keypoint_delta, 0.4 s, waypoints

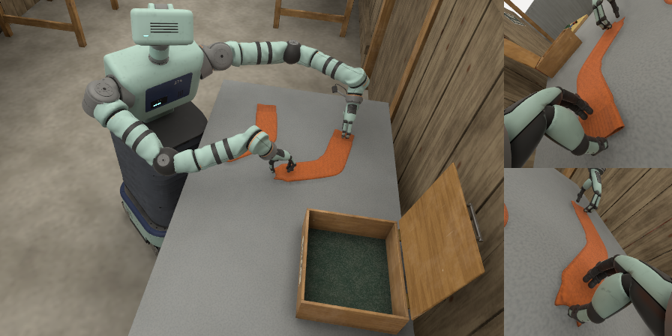R 155 1026 933, 6 100 1, 98 -6 19, 41, tips 13 13 104, 18 66 105, 3 66 105. L 417 1027 1146, -1 100 -6, 14 6 99, 41, tips 13 -13 105, 18 -66 105, 3 -67 105. Base. Camera 1049, 4 74 67, 100 -5 0

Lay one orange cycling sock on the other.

R499514500505501500496501499t500498500i500500500 L499514501500499496501500505t500499500i500500500m500500500 B500500500
